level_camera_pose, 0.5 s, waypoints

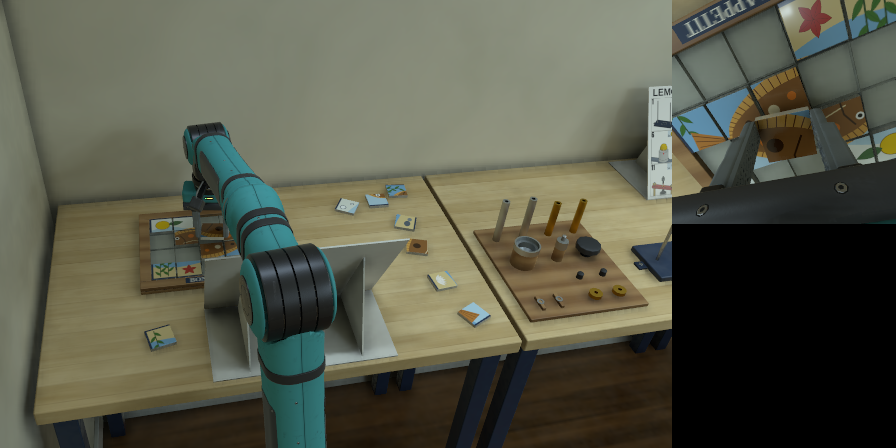R -209 948 1184, 1 100 0, -100 1 -7, 50. Base. Camera 1010, 4 61 79, 100 -7 0
R448737546501600500400501493050 B500500500

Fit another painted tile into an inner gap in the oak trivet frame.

R435742536500600500403500477040
